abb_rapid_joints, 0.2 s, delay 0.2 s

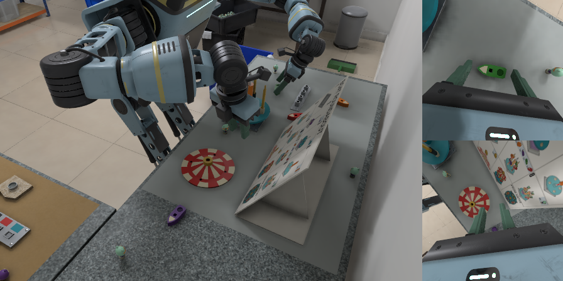R joints 136 72 -106 110 -73 81 -34, 457 -344 1030, 7 25 -97, 95 -33 -2, 30. L joints 101 45 -99 99 -76 85 -116, 394 220 831, -46 -10 -88, -22 98 0, 86. Torso joints 434. Base. Camera 685 -930 1549, -35 66 -66, 88 47 0
T_ROB_R: MoveAbsJ [135.8,71.6,-105.7,109.9,-72.7,80.9,-33.8], vmax, fine, tool0;
T_ROB_R: g_MoveTo 30.5;
T_ROB_L: MoveAbsJ [100.7,45.3,-99.2,99.1,-76.2,85.1,-115.9], vmax, fine, tool0;
T_ROB_L: g_MoveTo 86.4;
Set_torso [434.5];
Set_base [0.0,0.0,0.0];

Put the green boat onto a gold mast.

T_ROB_L: MoveAbsJ [99.6,44.9,-99.6,98.3,-77.1,84.1,-116.4], vmax, fine, tool0;
T_ROB_L: g_MoveTo 46.4;
Set_base [-0.1,-0.2,0.0];
